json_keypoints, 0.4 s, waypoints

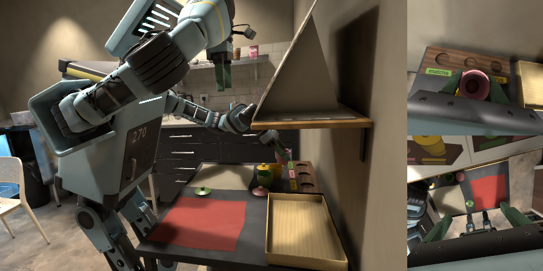R 426 -70 398, 0 0 -100, 0 -100 0, 110. L 609 147 104, 64 -6 -77, -9 -100 1, 57. Base. Camera 565 -802 438, -28 93 -24, 96 26 -9
{"right": {"points": [426.5, -70.0, 517.8, 426.4, -4.9, 397.8, 426.4, -134.9, 397.7]}, "left": {"points": [532.7, 154.4, 196.1, 605.8, 108.9, 104.1, 612.5, 185.4, 103.6]}, "base": [0.0, 0.0, 0.000]}

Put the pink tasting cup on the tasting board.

{"right": {"points": [426.0, -70.4, 517.8, 426.0, -5.4, 397.8, 425.9, -135.4, 397.8]}, "left": {"points": [601.8, 162.2, 164.0, 675.6, 121.7, 72.0, 681.0, 189.5, 71.6]}, "base": [0.0, 0.2, 0.000]}
